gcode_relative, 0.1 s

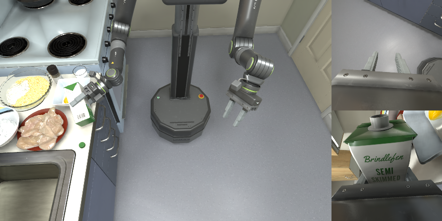R 480 -531 102, 61 -76 -21, -29 3 -96, 67. L 621 99 195, 42 -31 -85, -84 -48 -24, 44. Camera 1013 -157 869, -54 2 -84, 3 100 0

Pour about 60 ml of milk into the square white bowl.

T1 G91 G1 X-0.6 Y-0.2 Z-0.5 A0.2 B-0.4 C0.0 S62.6
